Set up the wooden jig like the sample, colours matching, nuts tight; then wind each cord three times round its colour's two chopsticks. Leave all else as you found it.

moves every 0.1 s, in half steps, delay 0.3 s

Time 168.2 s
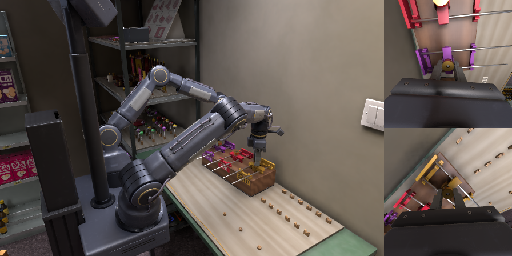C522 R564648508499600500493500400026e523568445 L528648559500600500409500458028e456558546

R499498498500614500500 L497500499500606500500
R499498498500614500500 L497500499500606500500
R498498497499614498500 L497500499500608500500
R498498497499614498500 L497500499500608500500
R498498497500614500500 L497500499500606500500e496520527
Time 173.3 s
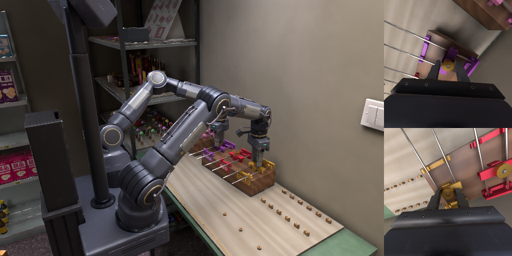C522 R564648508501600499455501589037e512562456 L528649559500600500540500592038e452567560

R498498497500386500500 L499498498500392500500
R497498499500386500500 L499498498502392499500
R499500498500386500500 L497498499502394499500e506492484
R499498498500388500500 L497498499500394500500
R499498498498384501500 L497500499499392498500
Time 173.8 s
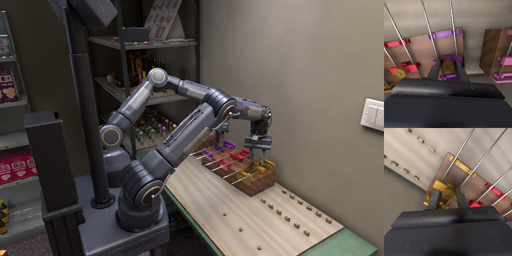C522 R564648508501600499400501500037e516563451 L528649559500600501441499581038e454563555

R497498499498384501500 L499498498499392498500
R499500498500384500500 L499498498500392500500
R497498499500388500500 L499498498500394500500
R499498498500390500500 L499498498500396500500
R497500499500424500500 L497498499500428500500
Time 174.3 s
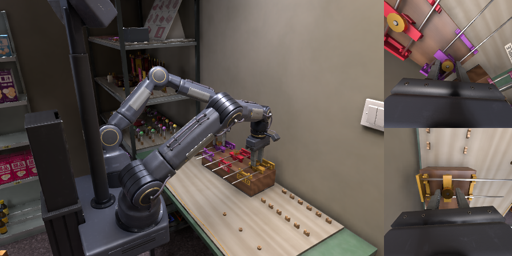C522 R564648508501600499439500421037e520566447 L528649559500600500400500509038e455560549

R499500498500464500500 L497498499502466499500
hold
R497498499500500500463 L497498499500500500462
hold
hold
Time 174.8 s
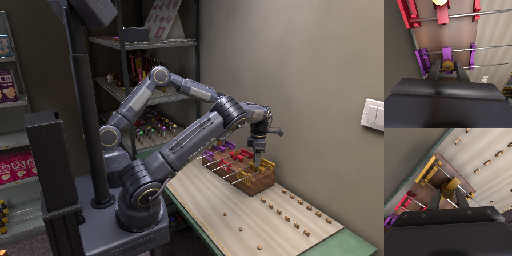C522 R564648508501600499490500401037e522568445 L527649559500600501409500458038e456558546

hold
hold
R499498498
R499498498500504500500 L499498498500504500500
R499498498500536500500 L499498498500534500500
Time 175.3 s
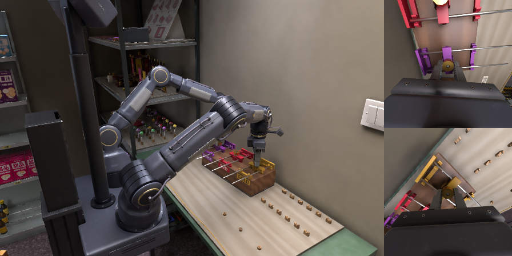C522 R564648508501600499489500401028e522568445 L528649560500600501409500458027e457558546

R499498498500580500500 L499498498500574500500e495512522
R499498498502608499500 L497500499500602500500
R499498498502614499500 L496500498500608500500
R499498498501616497500 L496500498500608500500
R498498497501614497500 L496500498500606500500
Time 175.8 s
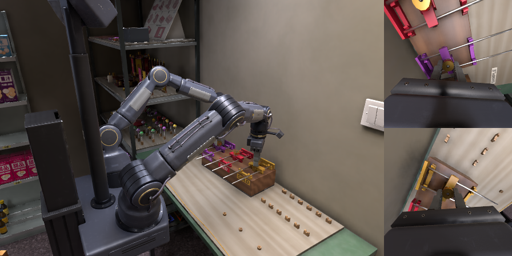C522 R564648508500600499446500416028e520566447 L528649560500600501400500500027e455560549

R498498497501616497500 L496500498501608502500
R498498497501616497500e490496514 L496500498501608502500
R498498497501616497500 L496500498501606502500
R498498497498616497500 L496500498501608502500e498522525
R498498497498614497500 L496500498501606502500
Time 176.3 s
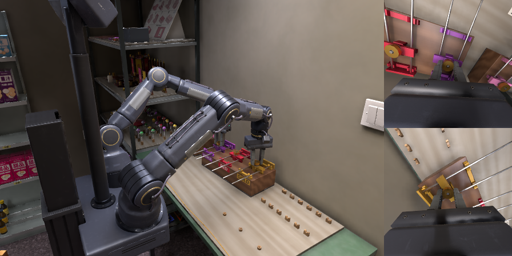C522 R564648508500600500401500512028e517564450 L528649559501600500450500587027e453562554

R496498498498614497500 L497500499501606502500
R496498498498614497500 L497500499501606502500
R496498498498616497500 L497500499501610502500
R496498498498616497500 L497500499501610502500
R496498498496616498500 L497500499500608500500e500524519
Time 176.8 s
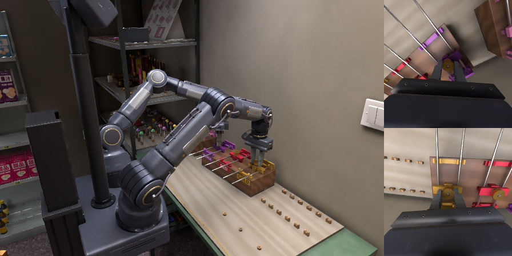C522 R564648508499600500457500590028e513562455 L528649559501600500540500592027e452566560

R496498498497618499500 L497500499500608500500
R494498499497616499500 L497500499500608500500
R494498499497616499500 L497500499500610500500
R494498499497614499500 L497500499502608499500
R494498499497614499500 L497500499502606499500e501524516
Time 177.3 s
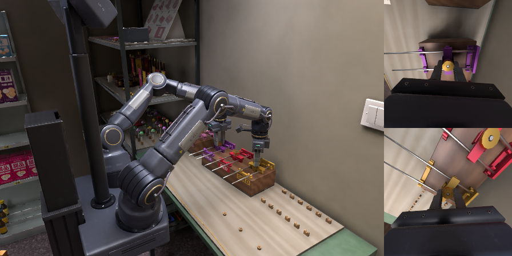C522 R564648508500600500546500589028e509561460 L528649559500600500596500529027e451571564

R496498501498616501500 L497500499500606500500
R496498501498616501500 L497500499500608500500
R496498501498614501500 L497500499500608500500
R497498499500614500500 L497500499500606500500
R497498499500612500500 L497500499500604500500
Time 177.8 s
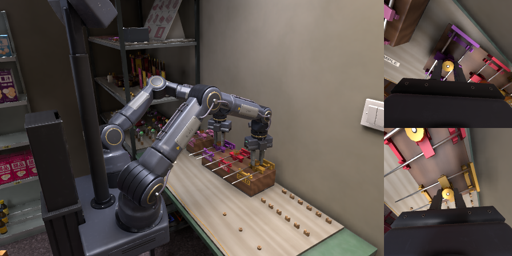C522 R564649508500600500600500507028e504561466 L528649559500600500579500439027e451575567

R497498499500580500500 L497500499500574500500e504518509
R497498499500538500500 L497500499500536500500
hold
hold
R497498499500498500510 L499500498500498500511
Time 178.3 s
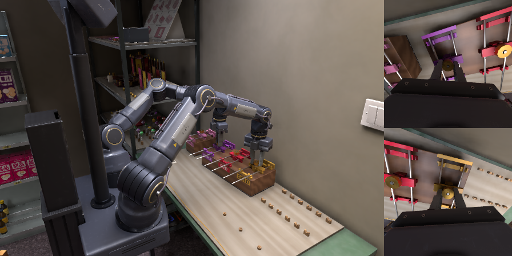C522 R564649508500600500577500436028e500562470 L528649559500600500521500402027e450579570

hold
hold
hold
L499498498
hold
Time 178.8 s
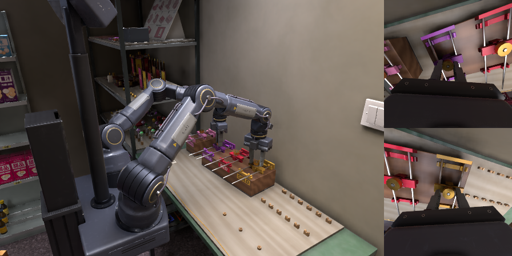C522 R564648508500600500578500437038e500562470 L527649559500600500521500402036e451579570

R499498498500498500500 L499496498502498499500
R499498498500464500500 L499498498502466499500
R499500498500420500500 L499498498500426500500
R501500497500392500500 L498498497500400500500
R499498498500388500500 L498498497500394500500e505490490
R499498498500386500500 L499498498500394500500
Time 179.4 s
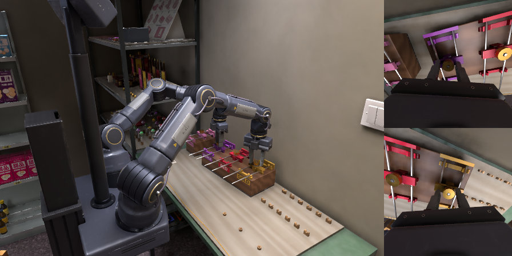C522 R564648508500600500591500459038e502562469 L527649560500600500544500410038e451577569

R497498499500384500500 L499498498500392500500
R498498497500384500500 L499498498501392502500
R498498497500386500500 L498498497501394502500
R499498498498384501500 L499498498500392500500e505490490
R499500498498386501500 L497498499500392500500
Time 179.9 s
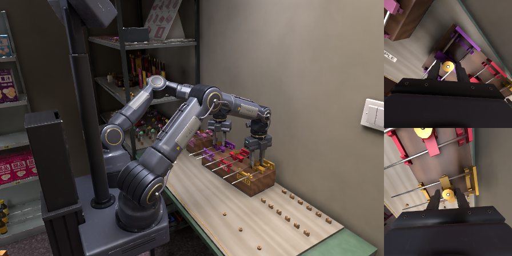C522 R564648508501600500577500564038e506561463 L527649559499600500600501492038e451573565

R497500499500384500500 L497500499500392500500
R499498498501386502500 L499498498500394500500
R499498498500386500500 L498498497500394500500
R499498498500386500500 L499498498501392502500e507490486
R497498499500386500500 L499498498501392502500
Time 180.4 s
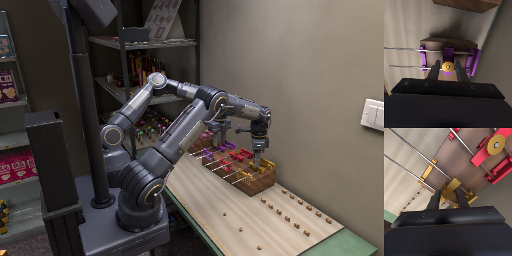C522 R564648508500600500496500600038e511561457 L527649559499600499571501570038e452569562

R499498498500386500500 L499498498500394500500
R499500498500386500500 L499498498502396499500
R498498497500386500500 L497498499500396500500
R497498499500386500500 L497498499500392500500
R499498498500386500500 L500498500500392500500e506494484
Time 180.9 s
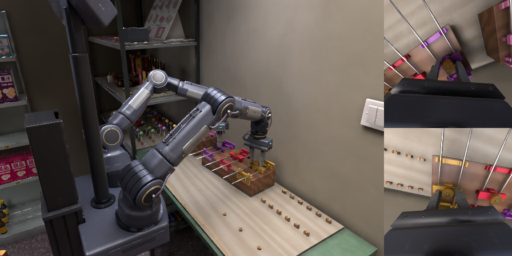C522 R564649508500600500409500540038e515563452 L528649559500600500475500597038e453565557

R497500499500386500500 L499498498501394502500
R499500498500384500500 L499498498500392500500
R497498499500384500500 L499498498500392500500
R499498498500384500500 L497500499500392500500
R499498498500384500500 L497498499500392500500
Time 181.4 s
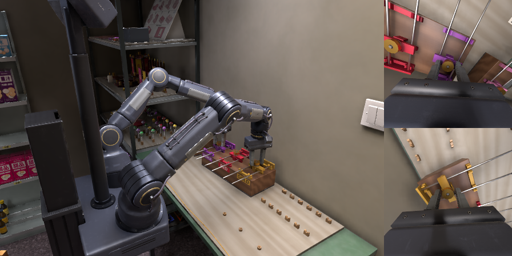C522 R564649508500600500412500453038e519566448 L528649559500600499411500546038e455562552

R497500499500388500500 L497498499502396499500e509492480
R497498499500422500500 L499498498500428500500
R497498499500464500500 L499498498500468500500
R499498498
R499500498500500500462 L497498499500500500462
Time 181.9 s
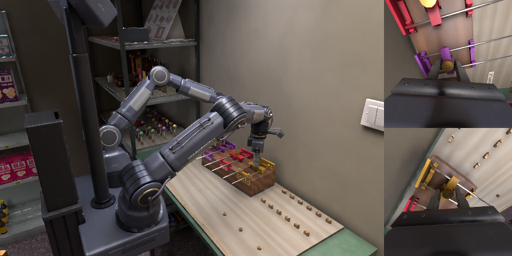C522 R564648508500600500488500401038e522569445 L528649559500600499409500459038e456559547

hold
hold
hold
hold
hold
R497498499500504500500 L499498498500502500500
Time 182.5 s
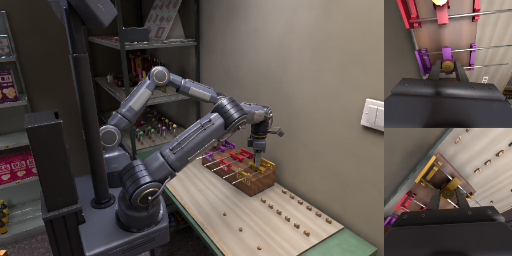C522 R564649508500600500489500401029e523569445 L528649559500600499409500458028e456559547

R497498499500538500500 L499498498500534500500
R497498499499580498500 L499498498500574500500
R497498499499608498500 L496498498500600500500
R497498499499614498500 L496498498500606500500
R497498499499614498500 L496498498500608500500
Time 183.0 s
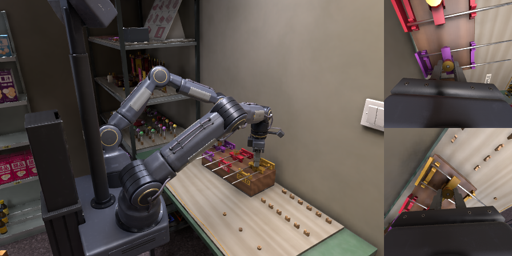C522 R564649508500600500463500407028e522568446 L528649559500600499402500481027e456560548

R497498499499616498500 L498498497500610500500e494518528
R496498498499614498500 L498498497500608500500
R496498498499614498500 L498498497499608498500
R496498498499616498500 L496500498499608498500
R496498498499614498500 L496500498499606498500
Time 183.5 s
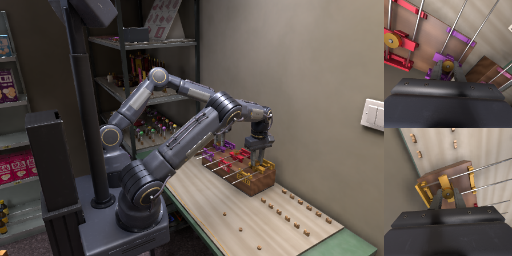C522 R564649508500600500400500492028e518565449 L528649559500600500435500576027e454563554

R496498498499614498500 L496500498497606499500
R496498498499614498500 L496500498497606499500
R496498498499614498500 L496500498498606501500e498524523
R496498498499616498500 L496500498498608501500
R496498498499616498500 L496500498498608501500
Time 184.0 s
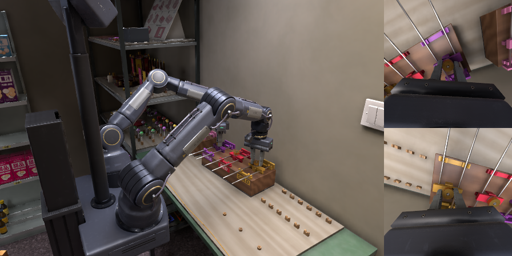C522 R564649508500600500433500574028e514562454 L528649559500600500513500599027e453566559

R496498498499616498500 L496500498498608501500
R496498498500614500500 L496500498498608501500
R496498498500616500500 L497500499498608501500
R496498498500614500500 L497500499498606501500e502526518
R497498499500616500500 L497500499498608501500
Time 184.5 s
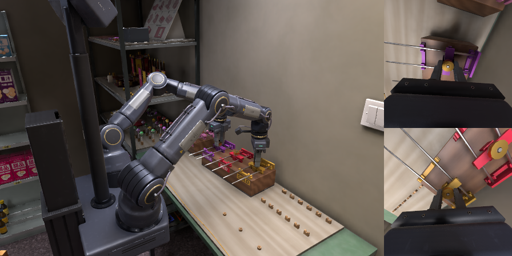C522 R564649508500600500528500596028e509561459 L528649559500600500589500546027e452570563

R497498499500614500500 L497500499498606501500
R497498499500616500500 L497500499498608501500
R497498499500614500500 L497500499499606503500e503526512
R497498499500612500500 L497500499499606503500
R497498499500616500500 L497500499501608502500
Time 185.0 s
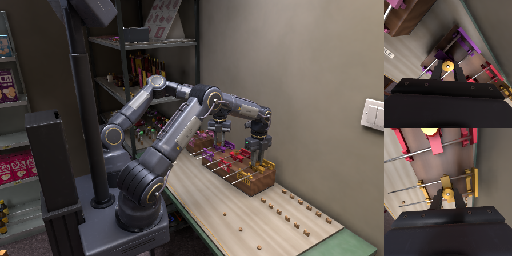C522 R564649508500600500598500517028e504561465 L528649559500600500585500447027e451574567

R497498499500614500500 L497500499501606502500
R497498499500580500500 L497500499501574502500
hold
R497498499500508500500 L497500499501508502500
hold
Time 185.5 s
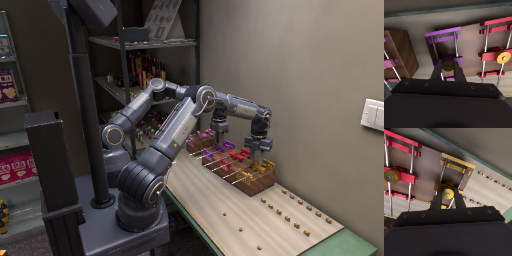C522 R564649508500600500578500437028e500562471 L528649559500600500522500402027e450578569

hold
R497498499500498500510 L497500499501498502511
hold
hold
hold
hold
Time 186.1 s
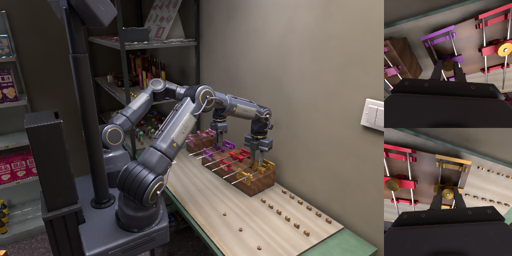C522 R564649508500600500577500436028e500563471 L528649559500600500521500402027e450578570

hold
R499498496500498500500 L499496496500498500500
R498498497500464500500 L501496497500466500500
R499500498500420500500 L499498498500426500500e504496495
R499500498500392500500 L499498498500400500500
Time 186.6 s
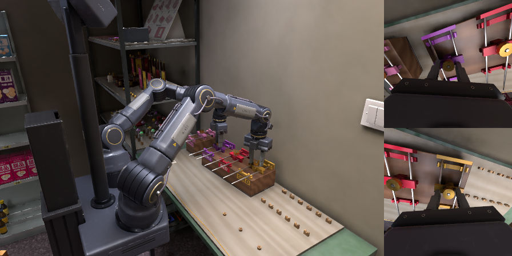C522 R564649508500600500578500437038e500563471 L527649560499600500522500402038e451578569

R501498497500386500500 L498498497500394500500
R498498497500384500500 L498498497500392500500
R498498497500382500500 L499498498500390500500e503490491
R499498498498384501500 L499498498500392500500
R499498498498386501500 L499498498500392500500
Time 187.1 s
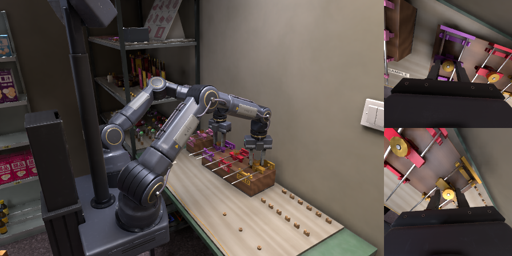C522 R564649508501600499598500518038e504561466 L527649559499600499585500448038e451575567

R499500498501388502500 L499498498500396500500
R499498498501384502500 L499498498500394500500
R499498498500384500500 L499498498500394500500
R497498499500386500500 L499498498500392500500e506490487
R497500499500386500500 L499498498500392500500
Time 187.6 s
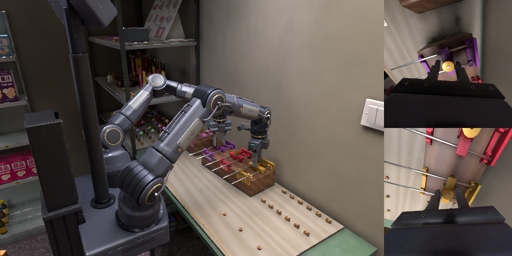C522 R564649508500600500536500593038e509561460 L528649559500600499592500539038e451571564

R498500497498388501500 L497498499500394500500
R499498498498386501500 L498498497500394500500
R499498498500386500500 L499498498500394500500
R499498498500384500500 L499498498498392501500
R499498498500384500500 L497498499500392500500e507492486
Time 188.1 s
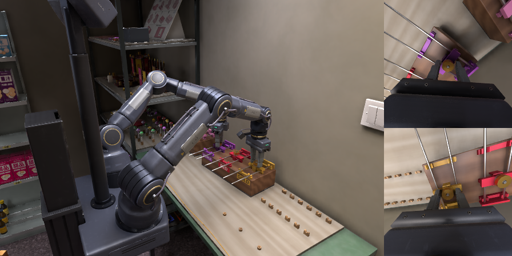C522 R564649508500600499432501574038e513562455 L528649559501600500513500599038e452566560

R499498498500384500500 L497498499500392500500
R497498499500384500500 L499498498500392500500
R498498497498384501500 L499498498500394500500
R499500498498384501500 L499500498500394500500
R497500499500386500500 L497500499500394500500
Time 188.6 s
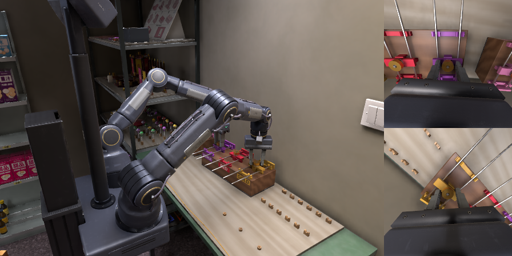C522 R564649508501600500402501480038e517564450 L528649559501600500427501568038e453563555

R497498499501386502500 L497498499500392500500
R497498499501386502500 L499496498500394500500e510494482
R499500498500388500500 L499498498500396500500
R499500498500422500500 L497500499500428500500
R499498498500466500500 L497498499500468500500
